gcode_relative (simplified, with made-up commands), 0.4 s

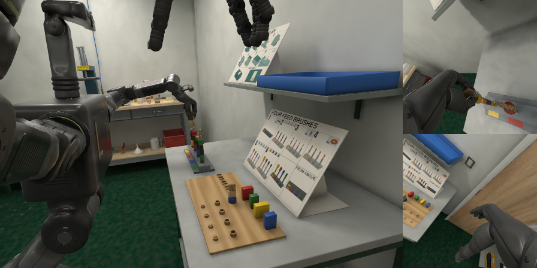R 324 -422 498, 0 0 -100, 100 -1 0, 96, tips 15 -12 123, 21 106 124, 4 106 125, -13 107 122, -28 104 102. L 445 500 210, -1 0 -100, -77 -64 0, 6, tips 15 -35 124, 23 -57 125, 7 -56 125, -10 -43 56, -22 -42 51. Base. Camera 255 -701 462, 19 94 -28, 97 -22 -7

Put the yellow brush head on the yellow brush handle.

T1 G91 G1 X-0.1 Y0.1 Z0.0
T2 G91 G1 X-6.2 Y0.1 Z-16.1 A0.3 B-7.5 C-1.4 S0.0
